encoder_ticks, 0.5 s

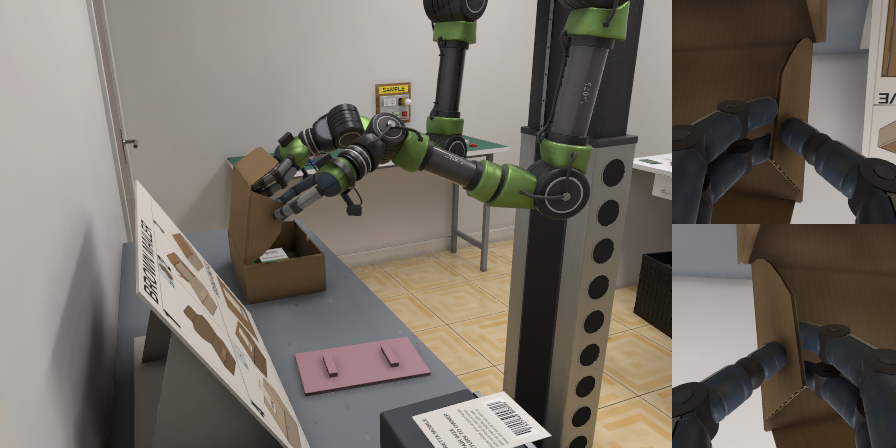R joints -20 0 114 -47 -64 -66, 632 -102 1094, 82 27 -51, -33 94 -2, 0, tips 0 -6 144, 12 12 148, -12 7 145. L joints -21 0 114 -48 -64 -65, 631 94 1095, 82 -27 -51, 33 94 3, 0, tips 0 6 144, 12 -12 148, -12 -7 145. Torso joints 733. Base. Camera 842 988 1376, -32 -89 -32, -94 34 -4
1821,2049,3349,1511,1318,1302,0,0,-6,144,12,12,148,-12,7,145,1809,2051,3347,1503,1314,1306,0,0,6,144,12,-12,148,-12,-7,145,733,0,0,2048

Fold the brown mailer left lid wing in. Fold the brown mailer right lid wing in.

1794,1942,3287,1298,1478,1588,0,0,6,139,12,-7,139,-12,2,143,1781,1944,3286,1291,1465,1592,0,0,-7,139,12,8,139,-12,-2,142,733,0,0,2048
